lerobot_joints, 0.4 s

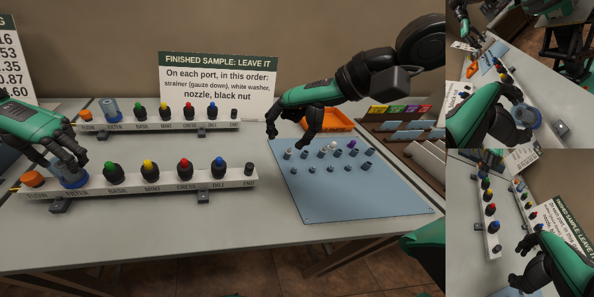R joints 74 103 -46 137 106 -62 4, 371 -260 175, 0 0 -100, 82 57 0, 42, tips 15 18 124, 24 75 125, 6 75 125, -10 40 66, -21 39 59. L joints 121 52 -115 86 141 -82 -87, 484 207 114, -1 1 -100, 39 92 1, 53, tips 15 -13 124, 24 -80 125, 6 -81 125, -10 -41 63, -22 -40 56. Torso joints 220. Base. Head -19 36. Camera 149 -28 408, 67 -26 -69, -32 -95 5
{"right_j1.pos": 73.8, "right_j2.pos": 102.7, "right_j3.pos": -45.6, "right_j4.pos": 137.4, "right_j5.pos": 106.2, "right_j6.pos": -62.3, "right_j7.pos": 3.9, "right_grip.pos": 44, "right_thumb_x.pos": 14.9, "right_thumb_y.pos": 18.0, "right_thumb_z.pos": 124.4, "right_index_x.pos": 23.6, "right_index_y.pos": 75.1, "right_index_z.pos": 125.3, "right_middle_x.pos": 6.3, "right_middle_y.pos": 75.3, "right_middle_z.pos": 125.2, "right_ring_x.pos": -9.7, "right_ring_y.pos": 40.1, "right_ring_z.pos": 66.2, "right_little_x.pos": -21.4, "right_little_y.pos": 38.9, "right_little_z.pos": 59.4, "left_j1.pos": 121.0, "left_j2.pos": 52.4, "left_j3.pos": -114.5, "left_j4.pos": 86.4, "left_j5.pos": 140.6, "left_j6.pos": -81.6, "left_j7.pos": -87.0, "left_grip.pos": 55, "left_thumb_x.pos": 15.1, "left_thumb_y.pos": -12.8, "left_thumb_z.pos": 124.2, "left_index_x.pos": 23.7, "left_index_y.pos": -79.9, "left_index_z.pos": 125.3, "left_middle_x.pos": 6.1, "left_middle_y.pos": -81.2, "left_middle_z.pos": 125.1, "left_ring_x.pos": -10.2, "left_ring_y.pos": -40.5, "left_ring_z.pos": 63.2, "left_little_x.pos": -22.3, "left_little_y.pos": -40.0, "left_little_z.pos": 56.4, "t1.pos": 220.2, "forward.pos": 0.0, "left.pos": 0.0, "turn_left.pos": 0.0, "pan.pos": -18.9, "tilt.pos": 35.5}

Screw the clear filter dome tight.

{"right_j1.pos": 73.8, "right_j2.pos": 102.6, "right_j3.pos": -45.5, "right_j4.pos": 137.4, "right_j5.pos": 106.2, "right_j6.pos": -62.4, "right_j7.pos": 4.0, "right_grip.pos": 44, "right_thumb_x.pos": 15.2, "right_thumb_y.pos": 17.8, "right_thumb_z.pos": 124.3, "right_index_x.pos": 23.8, "right_index_y.pos": 74.6, "right_index_z.pos": 125.2, "right_middle_x.pos": 6.4, "right_middle_y.pos": 75.2, "right_middle_z.pos": 125.3, "right_ring_x.pos": -9.7, "right_ring_y.pos": 40.1, "right_ring_z.pos": 65.7, "right_little_x.pos": -21.2, "right_little_y.pos": 38.9, "right_little_z.pos": 59.5, "left_j1.pos": 133.1, "left_j2.pos": 67.6, "left_j3.pos": -123.3, "left_j4.pos": 108.8, "left_j5.pos": 122.6, "left_j6.pos": -53.1, "left_j7.pos": -35.6, "left_grip.pos": 54, "left_thumb_x.pos": 15.1, "left_thumb_y.pos": -13.2, "left_thumb_z.pos": 124.1, "left_index_x.pos": 23.7, "left_index_y.pos": -80.3, "left_index_z.pos": 125.3, "left_middle_x.pos": 6.2, "left_middle_y.pos": -80.8, "left_middle_z.pos": 125.0, "left_ring_x.pos": -9.9, "left_ring_y.pos": -40.3, "left_ring_z.pos": 65.0, "left_little_x.pos": -21.7, "left_little_y.pos": -39.9, "left_little_z.pos": 57.8, "t1.pos": 219.8, "forward.pos": 0.0, "left.pos": 0.0, "turn_left.pos": 0.0, "pan.pos": -18.9, "tilt.pos": 35.5}
